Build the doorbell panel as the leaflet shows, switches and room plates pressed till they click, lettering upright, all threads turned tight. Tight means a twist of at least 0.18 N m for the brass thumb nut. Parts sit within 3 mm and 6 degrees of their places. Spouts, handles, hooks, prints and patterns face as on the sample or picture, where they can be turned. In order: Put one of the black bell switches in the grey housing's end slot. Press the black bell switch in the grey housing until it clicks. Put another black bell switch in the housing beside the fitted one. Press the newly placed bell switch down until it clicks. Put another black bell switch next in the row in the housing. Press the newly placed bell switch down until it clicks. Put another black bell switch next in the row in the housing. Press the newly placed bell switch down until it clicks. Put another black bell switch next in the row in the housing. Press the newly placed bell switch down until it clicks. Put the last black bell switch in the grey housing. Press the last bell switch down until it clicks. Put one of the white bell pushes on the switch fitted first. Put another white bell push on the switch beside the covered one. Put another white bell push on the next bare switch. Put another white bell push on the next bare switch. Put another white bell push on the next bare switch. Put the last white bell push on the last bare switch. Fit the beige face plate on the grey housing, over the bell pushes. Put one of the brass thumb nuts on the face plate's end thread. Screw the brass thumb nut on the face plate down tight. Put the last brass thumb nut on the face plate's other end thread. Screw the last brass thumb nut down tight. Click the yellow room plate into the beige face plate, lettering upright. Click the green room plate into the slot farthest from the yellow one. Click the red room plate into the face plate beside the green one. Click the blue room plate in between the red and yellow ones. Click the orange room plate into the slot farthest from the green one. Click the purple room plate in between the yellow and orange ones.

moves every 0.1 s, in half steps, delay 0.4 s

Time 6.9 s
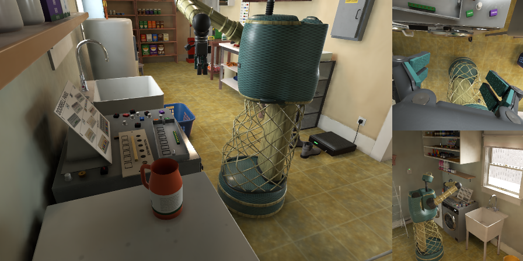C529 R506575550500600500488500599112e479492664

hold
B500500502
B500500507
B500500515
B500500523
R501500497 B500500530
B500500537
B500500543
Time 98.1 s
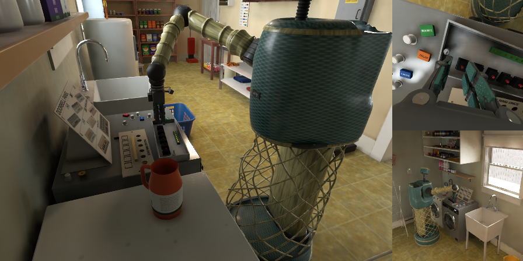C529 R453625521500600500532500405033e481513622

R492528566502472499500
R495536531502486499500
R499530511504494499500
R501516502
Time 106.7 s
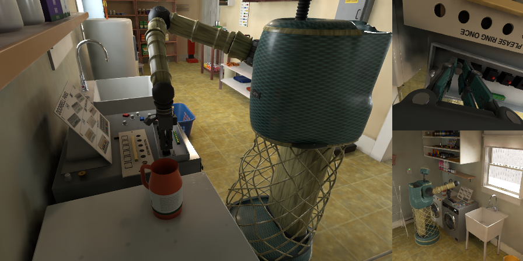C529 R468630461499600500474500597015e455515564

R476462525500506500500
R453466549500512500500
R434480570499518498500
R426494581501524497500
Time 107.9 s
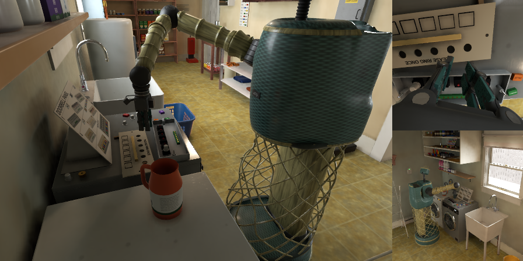C529 R438622494500600500513500599029e465514598

R421500581503532501500
R423502580503528501500
R433510572501522502500
R448522559501516502500
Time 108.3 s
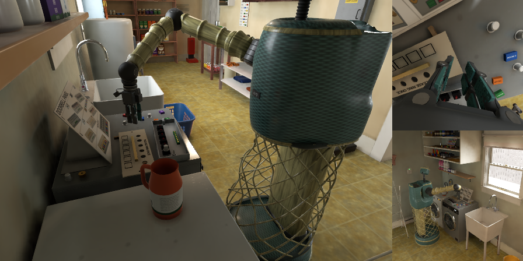C529 R420622512501600499540501592029e471518610

R468530536503510501500
R487532511503506501500
R499526498501502502500
R502514499
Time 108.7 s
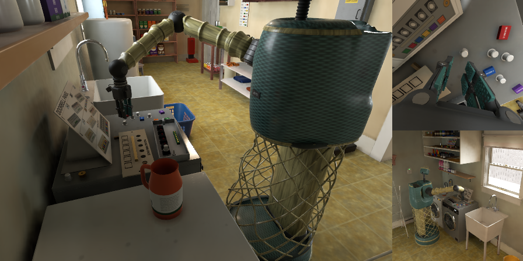C529 R407624527500600499554500584029e473520614

R502504499
hold
hold
hold
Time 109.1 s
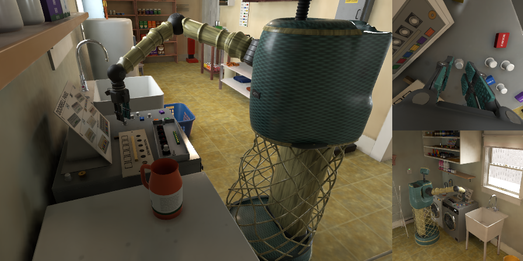C529 R403630530500600500557500582029e472523614

hold
hold
hold
R498506501
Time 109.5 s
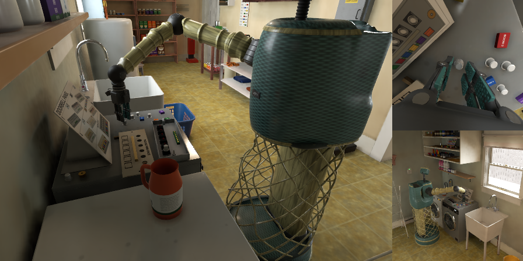C529 R404631530500600500557500582029e472523614

R496516501
R496522501
R498522501
R500516500
R501508497500500500500
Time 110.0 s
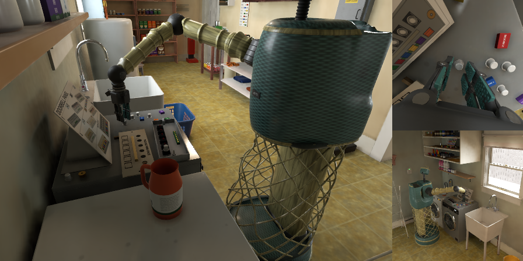C529 R403632530500600500557500582029e472524614

R501502497
hold
hold
R502498499500500500471
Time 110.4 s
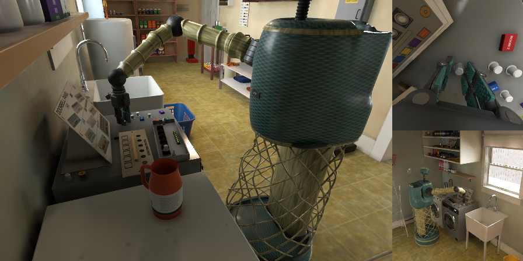C529 R403636530500600500557500582029e470525613

hold
hold
R500500500
hold
hold
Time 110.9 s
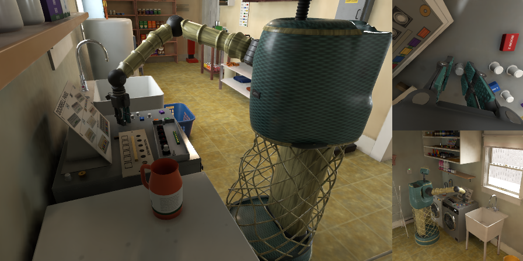C529 R403636530500600500557500582025e470526613

R501490497
R501472497
R511450490500498500500
R527430474500494500500
R550434452500486500500
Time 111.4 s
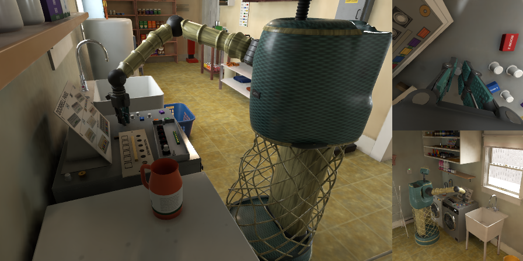C529 R403636530500600500557500582014e470525613

R570454431502476499500
R583476420501468497500
R588492416499464498500
R590498416499460498500
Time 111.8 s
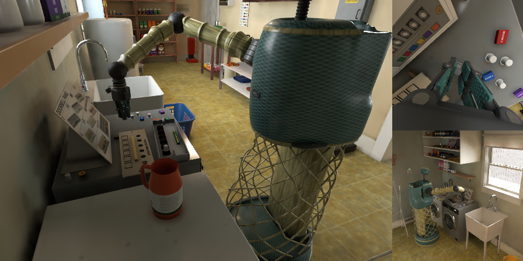C529 R407624526499600500554501584014e473521615

R590500416499458498500e479492461
R590500414499456498500e476494453
R589500412499456498500
R590500414499458498500
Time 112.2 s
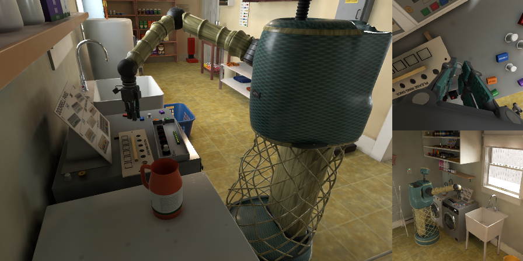C529 R428620507500600500528500596014e470514608

R590500414497462499500
R585504419497468499500
R579510426499474498500
R560520445500482500500
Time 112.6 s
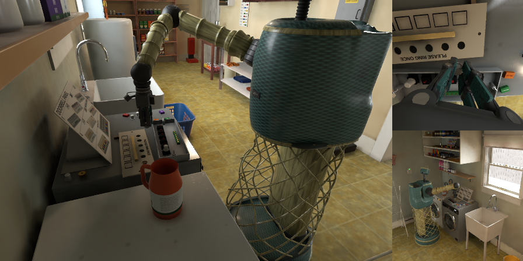C529 R445620491500600501500499600014e466513599

R532532469500490500500
R513532489497496499500
R504522499
R500510500
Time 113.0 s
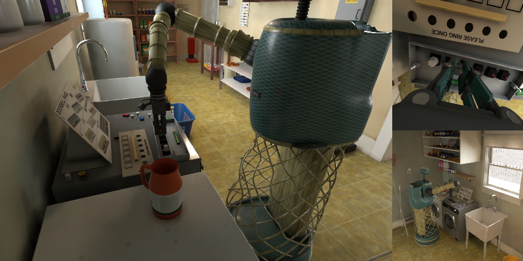C529 R462621475500600501477499597014e461510583

R500504500
hold
R500500500
hold
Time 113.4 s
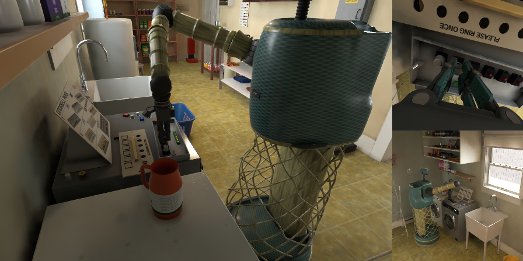C529 R465627472500600499474501597014e458513577

hold
hold
hold
hold
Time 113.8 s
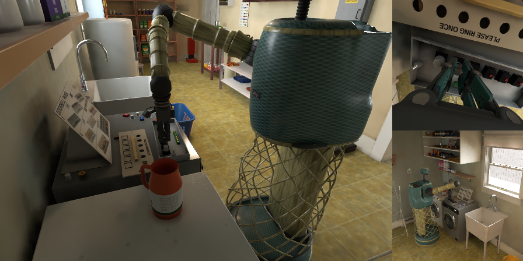C529 R465627472500600500474500597014e458513577

R502502499
R502504499
R502506499
R502506499
R500508500
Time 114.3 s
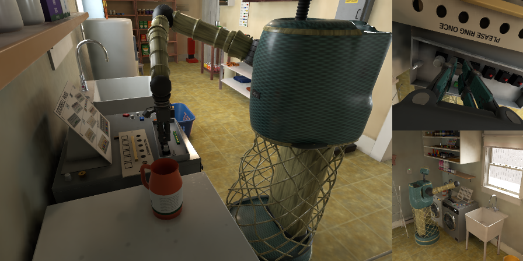C529 R465627472500600500474500597014e458513577

R500508500
R500508500
R500508500
hold
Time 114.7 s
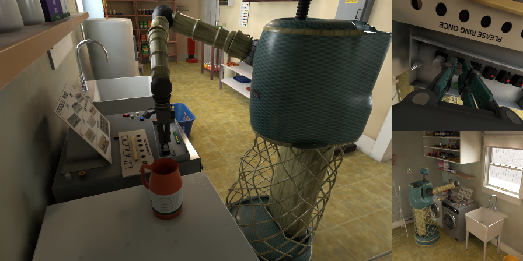C529 R465629472500600500474500597014e458513576

hold
R501500497
hold
hold
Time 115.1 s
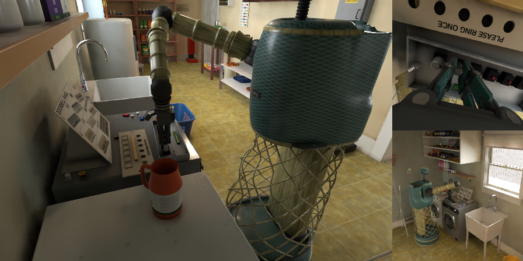C529 R465631472500600500474500597014e457514576

R500500500
R500500500500500500515
R500498500
R500488500e502500506
R500470500e506490513
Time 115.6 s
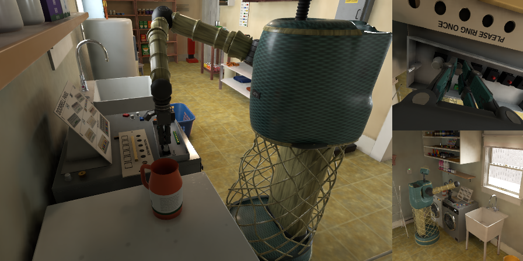C529 R465631472500600500474500597014e457514576

R493456517500502500500e515482533
R482454548500510500500
R470464581500520500500
R459482606502528499500
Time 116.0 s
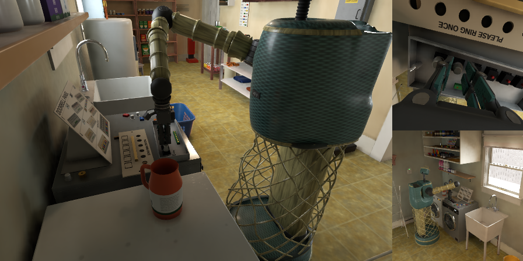C529 R465629472500600500474500597030e457514576

R456496616502536499500
R455500614502544499500
R454500616503548501500
R454500618503550501500e559528603
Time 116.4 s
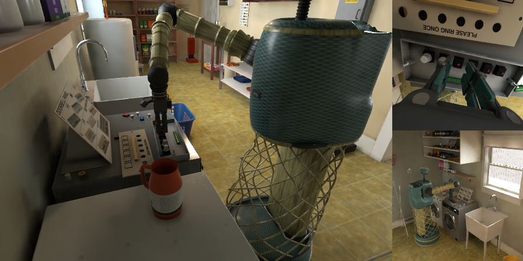C529 R460620485500600500484500599030e463511589

R454500618500552500500
R454502618500552500500
R454500618503550501500
R456500616504546501500
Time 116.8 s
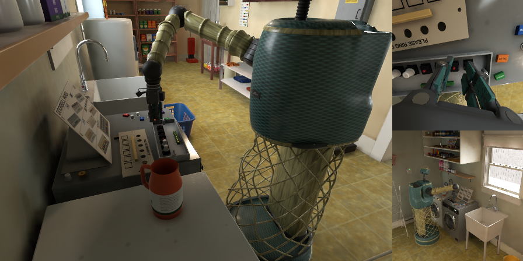C529 R449620513500600500522500597030e478515619

R457506607503538501500
R461522599503532501500
R472534574502522499500
R485542537502514499500
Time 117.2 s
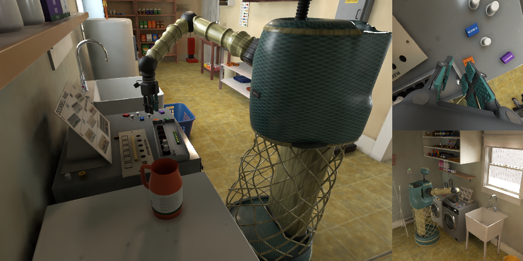C529 R440620535500600499553501585030e489521634

R493538511e496514501
R499524503503502501500
R503510501
R501502497
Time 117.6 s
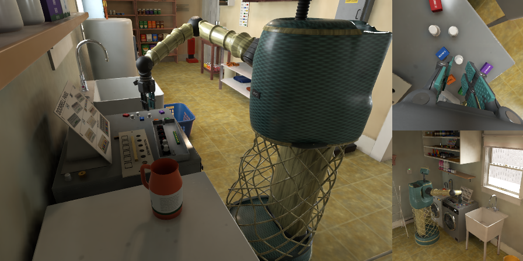C529 R433627554501600499570500571030e499529645

hold
R499500498
hold
hold
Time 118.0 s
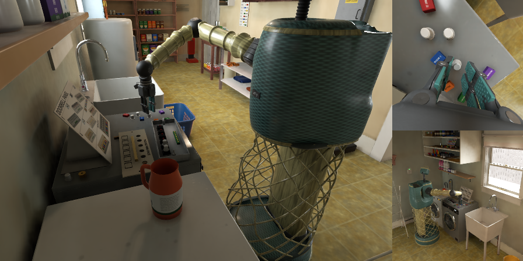C529 R433631555500600500571500571030e498530645

hold
hold
hold
hold
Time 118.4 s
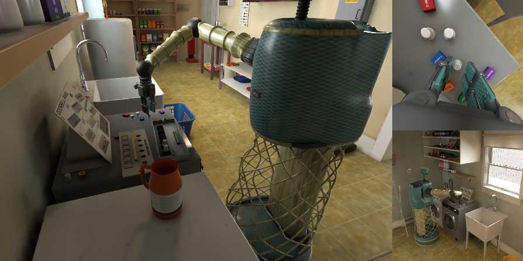C529 R433631555500600500571500571030e498530645

R501498497
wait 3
R501506497500518500500
R501516497501536502500
R501524497501526502500
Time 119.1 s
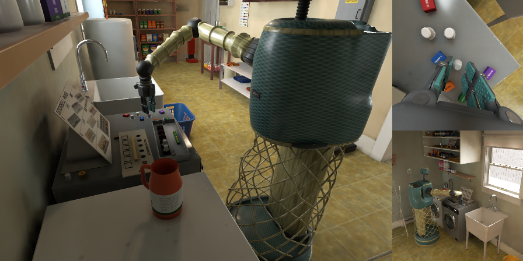C529 R433631555500600500571500571030e498530645

R501526497500508500500
R500516500
hold
R501500497
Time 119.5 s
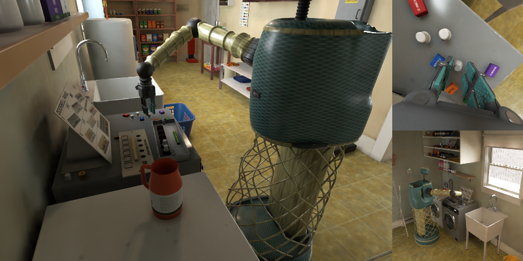C529 R433633554500600500581500559030e497530644

hold
hold
hold
R502498499500500500470
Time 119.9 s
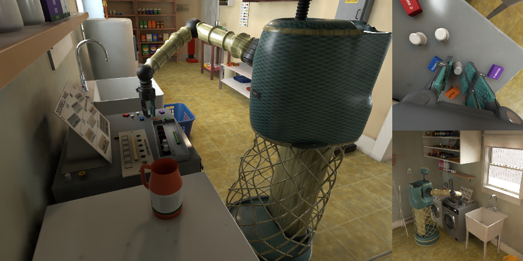C529 R433636555500600500582500558030e496531644

hold
hold
hold
hold
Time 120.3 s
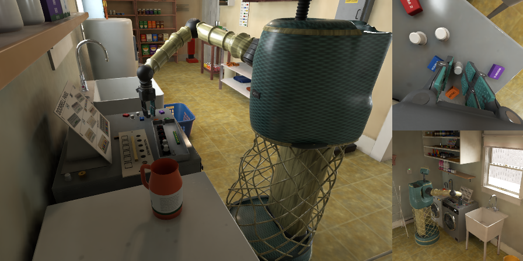C529 R433636554500600500582500558029e496531643

hold
R500490500
R499474498
R504454488500498500500
R513436470500492500500
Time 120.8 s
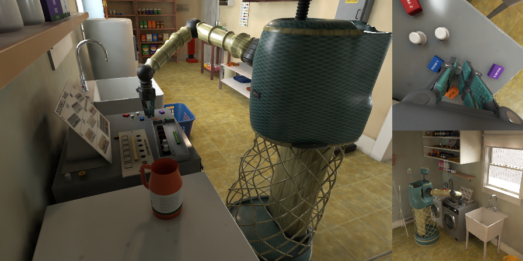C529 R433636554500600500582500558016e496531644

R522434444500482500500
R534450417500468500500
R540472398501456497500e452466449
R543490393499448498500
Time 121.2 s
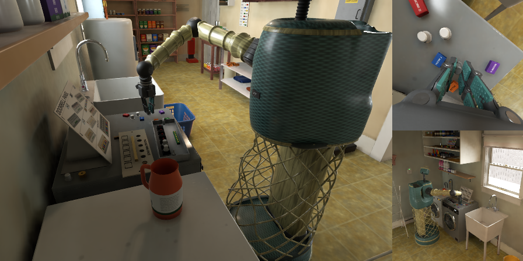C529 R433629553500600500581500559016e497529644

R544498395499444498500
R545500393497438499500
R545500388497436499500
R544500391500438500500
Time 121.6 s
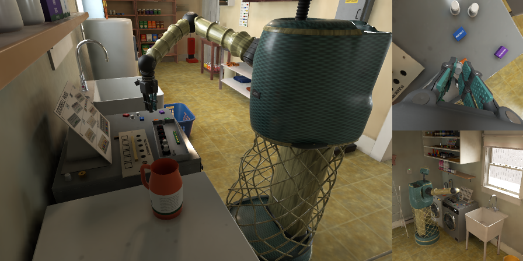C529 R441620534500600501562499578016e491522637

R544500391498442501500
R543500393497446499500e449490409
R541506400497454499500e452498412
R537514412497464499500
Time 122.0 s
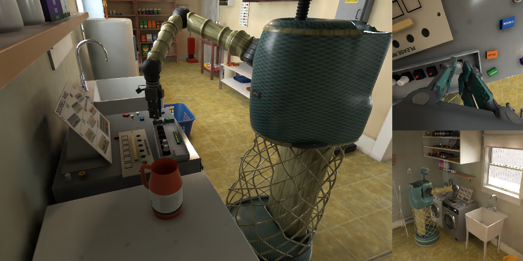C529 R451620511500600501520499598016e478515620

R526522437498476501500
R512532467500488500500
R503530489500496500500
R500520500
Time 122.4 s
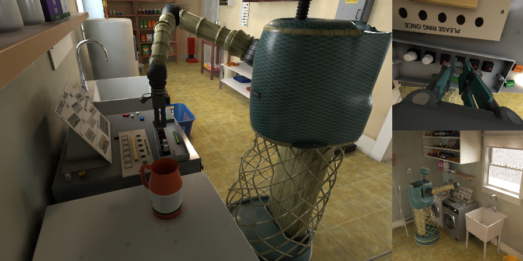C529 R460621489500600500482500598016e467511599

R501508502498500501500
R502502499
hold
hold
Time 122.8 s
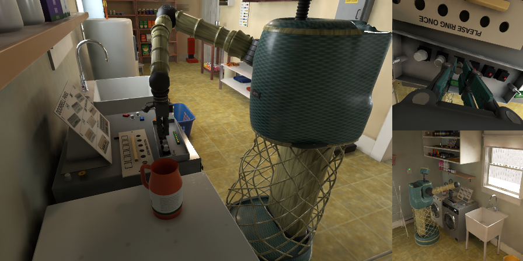C529 R462627483500600501474499597016e462513588

hold
hold
hold
R500500500
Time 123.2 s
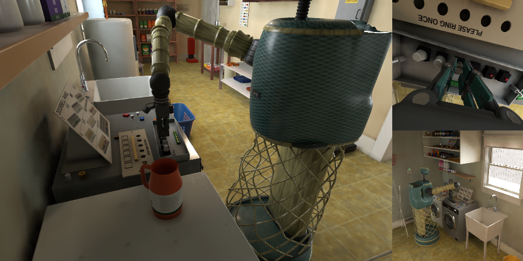C529 R463627483500600500474500597016e461514588

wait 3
R500502500
R500504500
R500506500
R500506500
R500508500
R502508499
